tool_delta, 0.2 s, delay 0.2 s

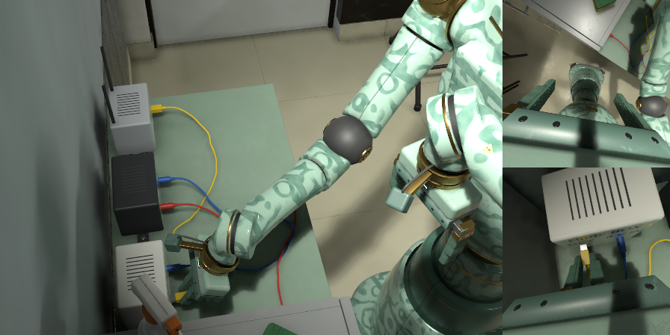R -123 1063 529, -48 87 -9, -19 0 98, 14. L 240 742 480, 0 100 0, -46 0 89, 110. Base. Camera 1893, 0 79 62, 100 0 0

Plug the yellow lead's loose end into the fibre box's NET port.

R506500503500501500486 L500500500 B500500500
